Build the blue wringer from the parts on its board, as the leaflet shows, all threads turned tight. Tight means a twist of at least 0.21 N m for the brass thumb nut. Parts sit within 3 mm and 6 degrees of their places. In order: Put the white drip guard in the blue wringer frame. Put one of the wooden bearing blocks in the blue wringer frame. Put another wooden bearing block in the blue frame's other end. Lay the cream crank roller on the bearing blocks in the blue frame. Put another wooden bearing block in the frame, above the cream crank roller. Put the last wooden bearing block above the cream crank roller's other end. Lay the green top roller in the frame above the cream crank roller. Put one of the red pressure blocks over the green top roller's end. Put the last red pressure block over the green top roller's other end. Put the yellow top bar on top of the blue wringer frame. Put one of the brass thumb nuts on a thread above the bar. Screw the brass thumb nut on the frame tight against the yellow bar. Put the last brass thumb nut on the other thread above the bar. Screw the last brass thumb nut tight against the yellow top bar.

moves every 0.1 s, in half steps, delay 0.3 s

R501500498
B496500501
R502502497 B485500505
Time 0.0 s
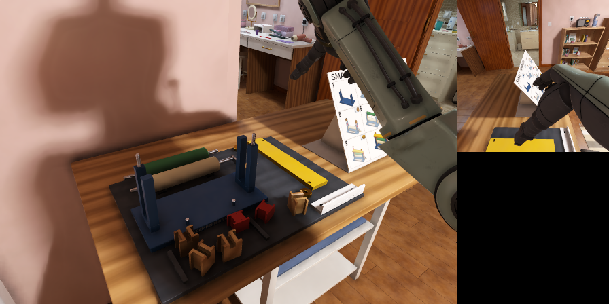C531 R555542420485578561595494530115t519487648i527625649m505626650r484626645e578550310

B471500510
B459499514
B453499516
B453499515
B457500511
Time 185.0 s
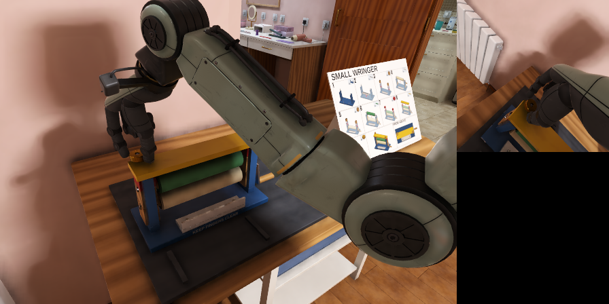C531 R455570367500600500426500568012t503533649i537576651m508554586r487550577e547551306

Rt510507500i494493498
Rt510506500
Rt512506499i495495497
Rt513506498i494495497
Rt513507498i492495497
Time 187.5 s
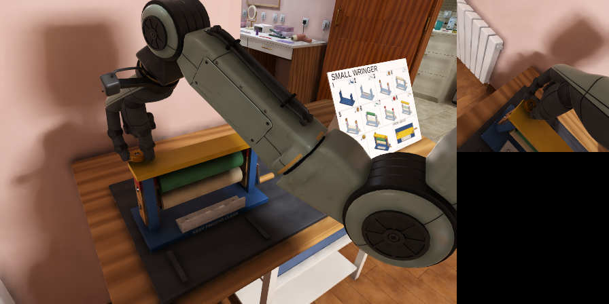C531 R455570367500600500426500568002t504540649i536567650m508554586r487550577e547551306

Rt514508497i492494497
Rt514510497i493492497
hold
Rt506500500i496502500
Rt504497500i498504500
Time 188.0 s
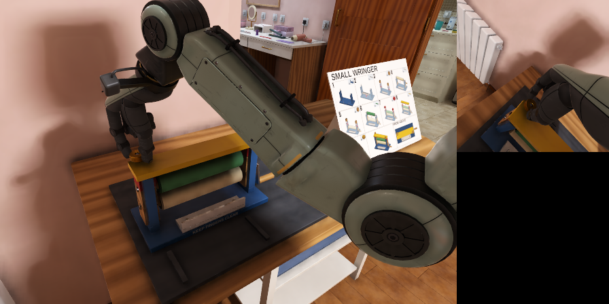C531 R455570368500600500426500568011t512534649i527574650m508554586r487550577e547551306

Rt503496500i499506500
R502502497t498496500i502504500
Rt490499500i509501500
Rt482505500i516495500
R501500498t481509500i517491500
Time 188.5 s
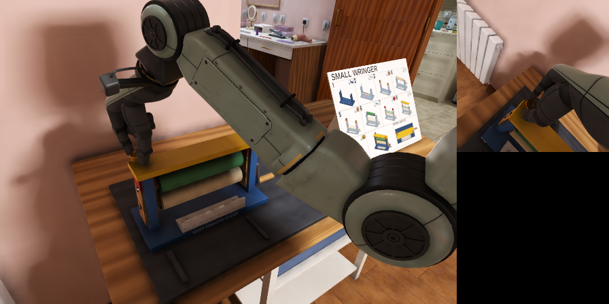C531 R455570367500600500426500568018t522529649i520580650m508554586r487550577e547551306

Rt488510500i511490500
Rt499511499i502490499
Rt507512499i495488498
Rt510512499i493488497
Rt510507500i494494498
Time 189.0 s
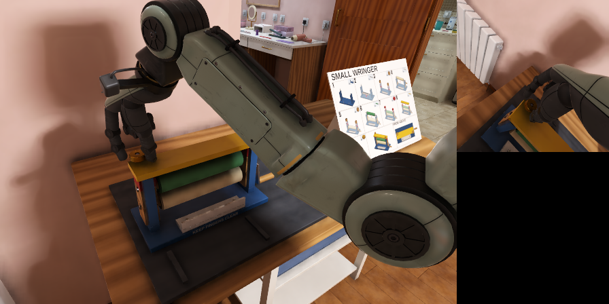C531 R455570367500600500426500568007t500536650i540572651m508554586r487550577e547551306

Rt510506500
Rt512506499i494495497
Rt513506498i494495497
Rt513507498i492495497
Rt514508497i492494497
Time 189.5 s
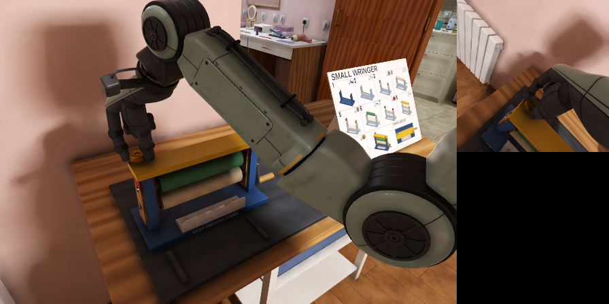C531 R455570367500600500426500568003t504539650i535569651m508554586r487550577e547551306

Rt514509497i492493497
Rt512511497i494491497
Rt511512497
Rt505499500i498503500
Rt503496500i499505500
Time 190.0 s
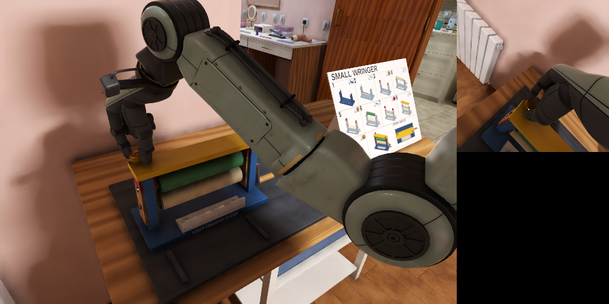C531 R455570367500600500426500568012t514533649i525575651m508554586r487550577e547551306

Rt500495500i500505500
Rt493497500i506503500
Rt484502500i513498500
Rt480508500i518493500
Rt484511500i514490500
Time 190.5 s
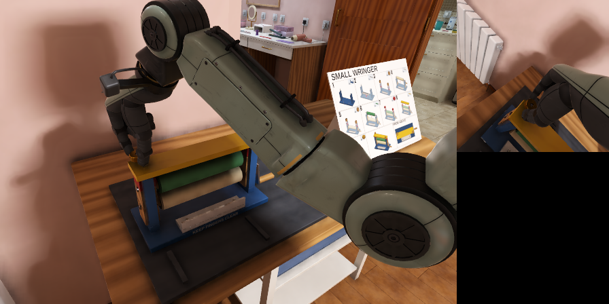C531 R455570367500600500426500568018t522530649i520580651m508554586r487550577e547551306

Rt495511499i506490499
Rt504512499i497489498
Rt510512499i493488497
Rt511507500i494492498
Ri495494498
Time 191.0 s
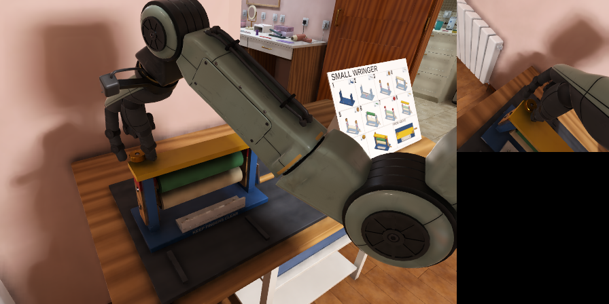C531 R455570367500600500426500568006t500538649i540572651m508554586r487550577e547551306

Rt511506499i494495497
Rt512506499i493495497
Rt513506498i492495497
Rt514507497i492494497
Rt514509497i492493497
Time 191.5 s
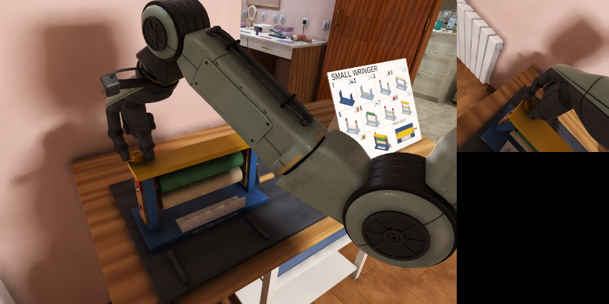C531 R455570367500600500426500568003t504539649i535569650m508554586r487550577e547551306

Rt513511497i494491497
Rt511512497
Rt505500500i497502500
Rt503497500i499504500
Rt501495500i499505500
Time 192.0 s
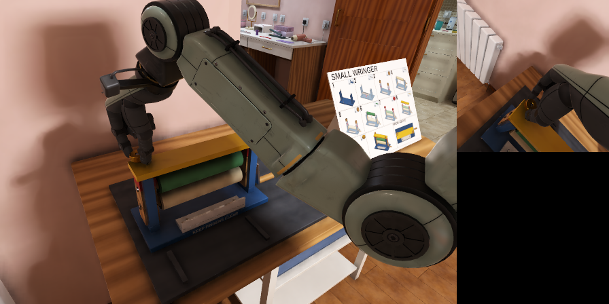C531 R455570367500600500426500568013t518532649i522576650m508554586r487550577e547551306

Rt496496500i503503500
Rt488500500i511500500
Rt482506500i517495500
Rt482510500i517491500
Rt490510499i509491499
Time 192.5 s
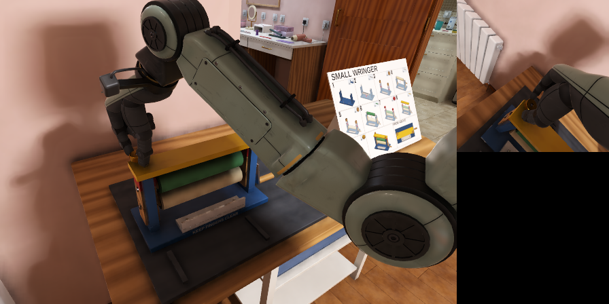C531 R455570367500600500426500568020t520528649i522581651m508554586r487550577e547551306

Rt500511499i500490498
Rt508512499i494488497
Rt510511499i493489497
Rt510507500i495494499
Rt510506499i494495498
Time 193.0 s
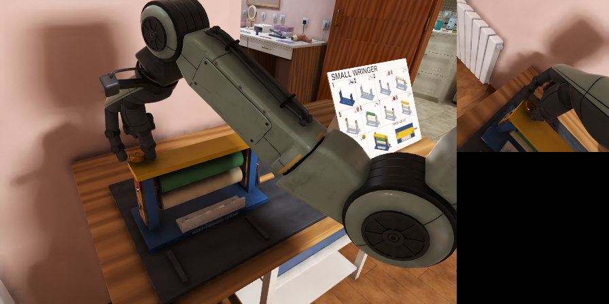C531 R455570367500600500426500568004t501539649i539570650m508554586r487550577e547551306

Rt512506499i494495498
Rt513506498i493495497
Rt514507498i493495497
Rt515508498i492494497
Rt514510497i493492497
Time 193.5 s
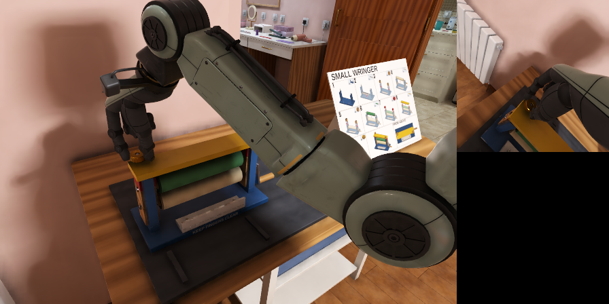C531 R455570367500600500426500568005t506537649i533570650m508554586r487550577e547551306

Rt512511497i494491497
hold
Rt503498499i497503500
Rt501495499i499506500
Rt498496500i500505500
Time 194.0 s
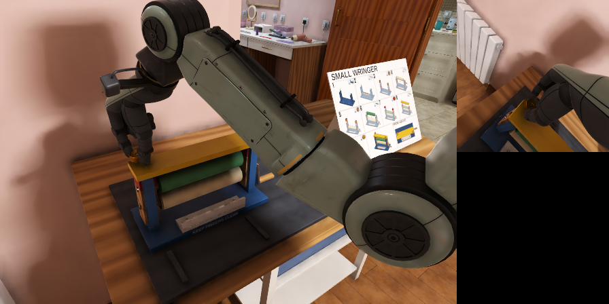C531 R455570367500600500426500568013t520532649i522576650m508554586r487550577e547551306

Rt491498500i508502500
Rt484504500i515497500
Rt481509500i518492500
Rt486510500i512491500
Rt496510500i504490499
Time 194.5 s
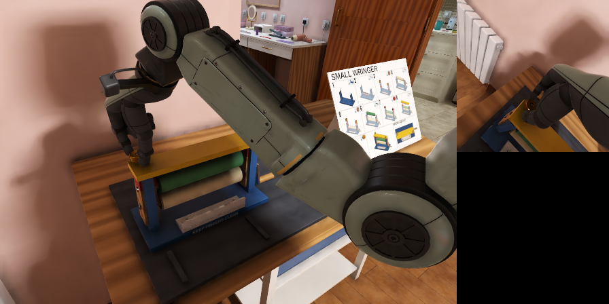C531 R455570367500600500426500568020t519528649i522581650m508554586r487550577e547551306

Rt505512500i496489498
Rt510512499i493488497
Rt510507500i494493498
Rt510506500
Rt511506499i494495497
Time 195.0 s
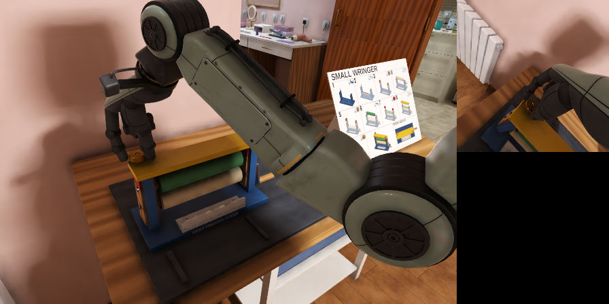C531 R455570367500600500426500568002t502540649i538568650m508554586r487550577e547551306

R501502498t512506498i493495497
Rt513507498i492495497
Rt514508497i492494497
Rt514510497i493493497
Rt513511497i494491497
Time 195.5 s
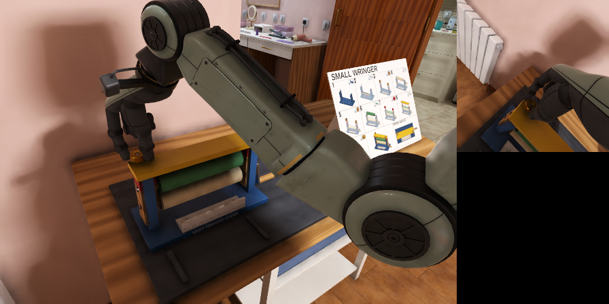C531 R455570367500600500426500568007t507536649i532571650m508554586r487550577e547551306

hold
Rt504499499i497502500
Rt502496499i499505500
Rt500495500i499506500
Rt495497500i504504500
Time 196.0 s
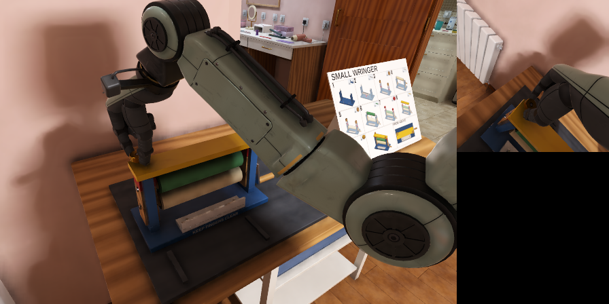C531 R455570368500600500426500568013t520533649i521576650m508554586r487550577e547551306

Rt486501500i512499500
Rt481507500i518493500
Rt483510500i516490500
Rt492511500i507490499
Rt502512500i498489499
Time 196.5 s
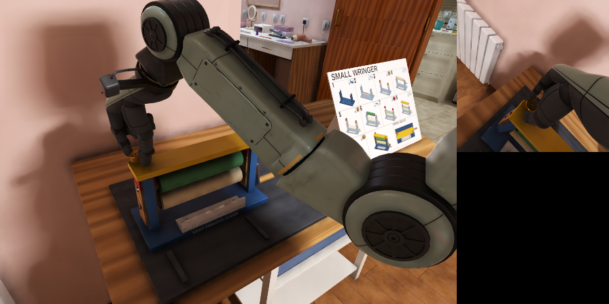C531 R455570367500600500426500568019t512529649i528580651m508554586r487550577e547551306

Rt509512499i493488497
Rt511508500i494492498
hold
Rt511506500i495495498
Rt512506498i494495497
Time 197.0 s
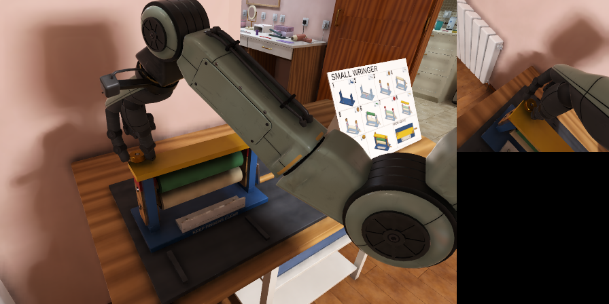C531 R455570367500600500426500568001t502540649i537567650m508554586r487550577e547551306

Rt513506498i492495497
Rt514507498i492495497
Rt514509497i492493497
Rt513510497i493492497
Rt511512497
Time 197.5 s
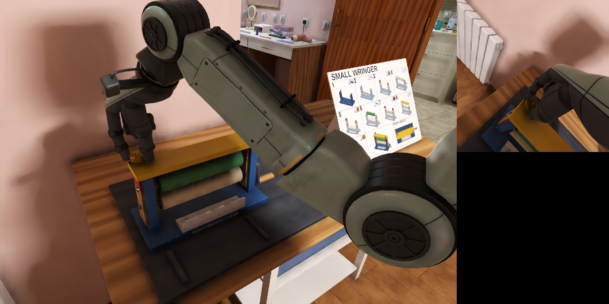C531 R455570367500600500426500568008t509535649i531572650m508554586r487550577e547551306

Rt505500500i496502500
Rt503497499i498504500
Rt502495499i499506500
Rt498496500i502504500
Rt490499500i509501500
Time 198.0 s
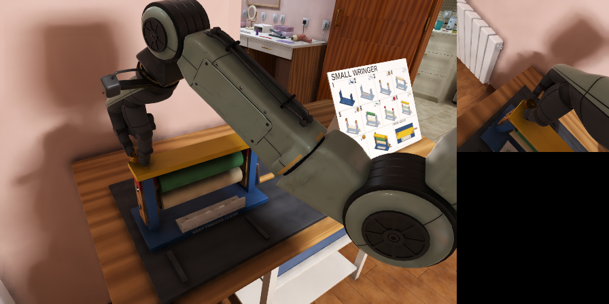C531 R455570368500600500426500568014t520532649i521577651m508554586r487550577e547551306

Rt482505500i516495500
Rt481510500i517491500
Rt488510500i511491500
Rt499511500i502490499
Rt507512499i495489497
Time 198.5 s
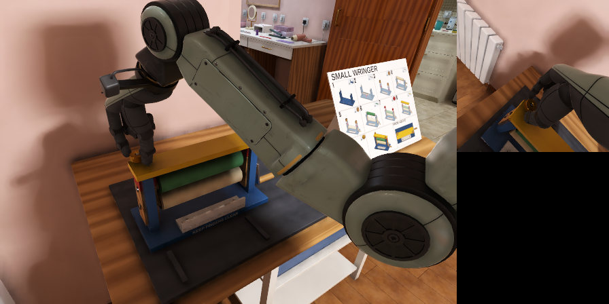C531 R455570367500600500426500568016t508530649i533578651m508554586r487550577e547551306

Rt510512499i493488497
Rt511507500i495493498
Ri495494498
Rt512506499i494495497
Rt513506498i493495497
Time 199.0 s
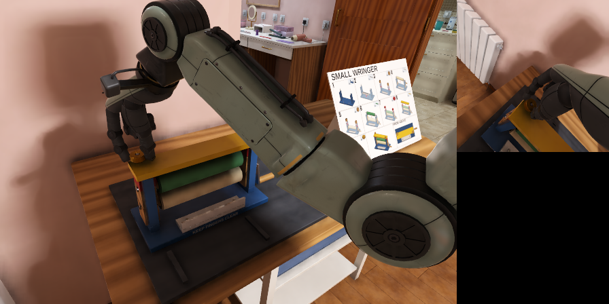C531 R455570367500600500426500568001t502540649i537567650m508554586r487550577e547551306

Rt514507498i492495497
Rt514508497i492494497
Rt513510497i492493497
Rt512511497i494491497
Rt510512497
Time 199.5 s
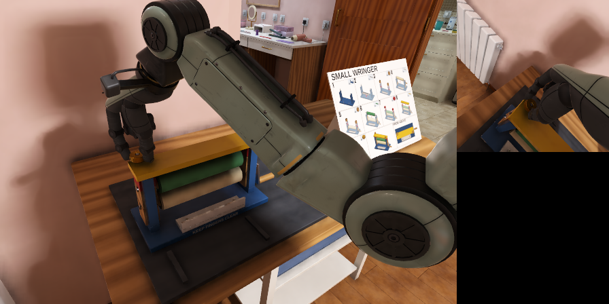C531 R455570368500600500426500568009t510535649i530573650m508554586r487550577e547551306

Rt505498500i498503500
Rt503496499i499506500
R501500496t500495500
Rt493497500i506503500
Rt485502500i514498500
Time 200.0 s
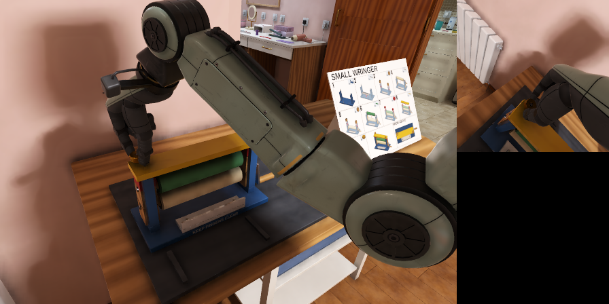C531 R455570368500600500426500568014t521532649i521577650m508554586r487550577e547551306

Rt480508500i518492500
Rt485511500i514490500
Rt494511500i505490499
Rt504512499i497489498
Rt509512499i493488497
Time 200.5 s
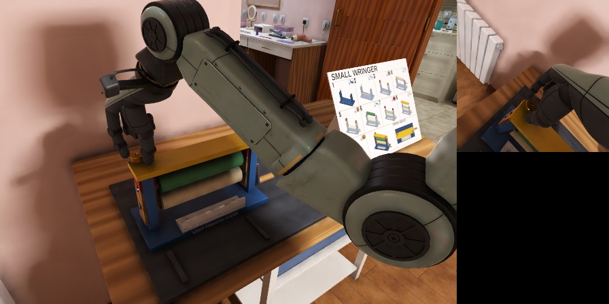C531 R455570367500600500426500568014t504532649i536576651m508554586r487550577e547551306

Rt511508500i494492498
Rt510506500i495494498
Rt512505500i495495498
Rt512506498i494495497
Rt513507498i492495497
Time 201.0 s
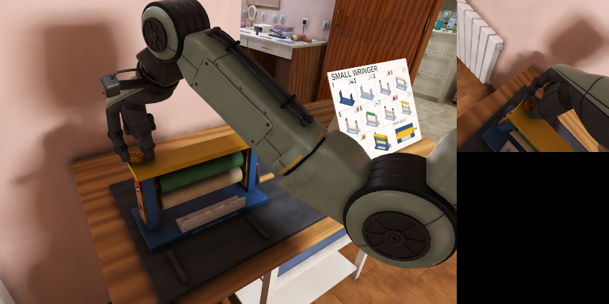C531 R455570367500600500426500568001t503540649i536567650m508554586r487550577e547551306

Rt514507498i492494497
Rt514509497i492493497
Rt513510497i493492497
Rt512512497
Rt506499500i497502500
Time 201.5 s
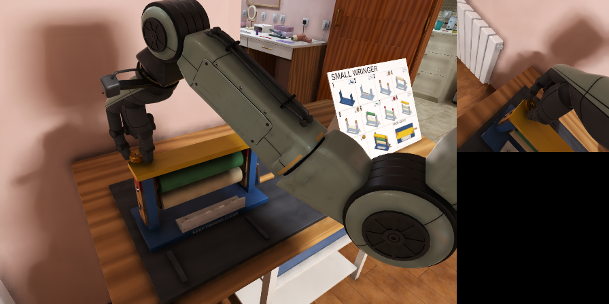C531 R455570367500600500426500568010t510535649i529573650m508554586r487550577e547551306

Rt504497499i499505500
Rt502496499i499506500
Rt497497500i503504500
Rt488500500i511500500
Rt481505500i517494500
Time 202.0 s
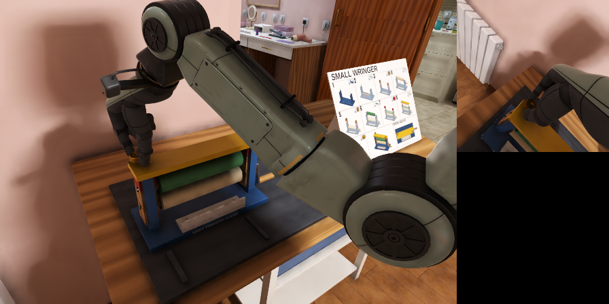C531 R455570367500600500426500568015t521531649i521578651m508554586r487550577e548551306

Rt482510500i517491500
Rt490510500i509490500
Rt501511500i500490499
Rt508512499i494488497
Rt510511499i493489497
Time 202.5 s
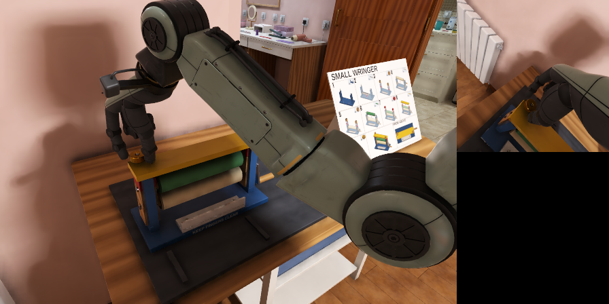C531 R455570367500600500426500568011t502534649i539575651m508554586r487550577e547551306

Rt510507500i495494498
Rt511506500i495494498
Rt512505499i494495497
Rt513506498i493495497
Rt514507498i491495497
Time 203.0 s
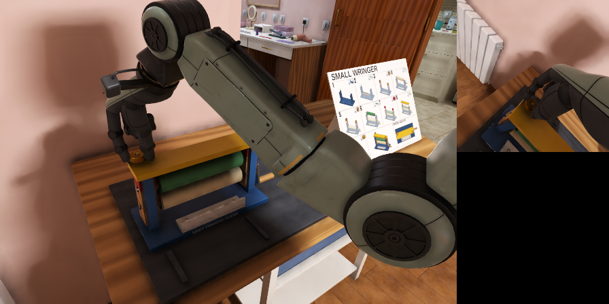C531 R455570367500600500426500568002t503540649i536568650m508554586r487550577e548551306

Rt515508498i492494497
Rt515509497i492493497
Rt515510497
hold
Rt508507499i499494499
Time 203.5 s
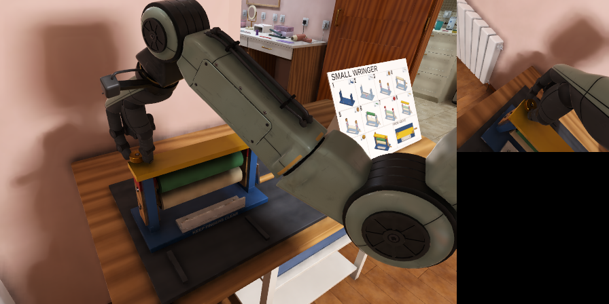C531 R455570367500600500426500567010t510535649i528573650m508554586r487550577e547551306

Rt507500500i498502500
Rt507495500i498506500
Rt505496500
hold
Rt499499500i500502500
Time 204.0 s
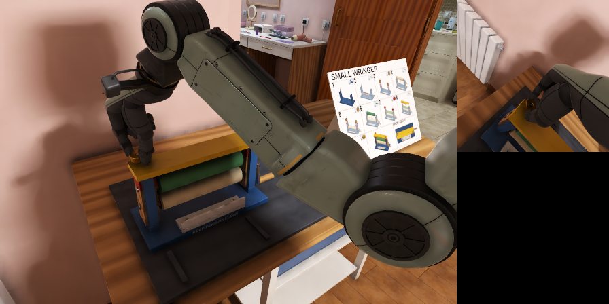C531 R455570367500600500426500567015t519531649i521577651m508554586r487550577e547551306

Rt498499500i501501500
Rt500501500i499500500
Rt499501500i499501500m500500502r500499501
Rt499501500i499502500r500499503
hold
Rt499504500i501494500m500499503
R504502498t500505500
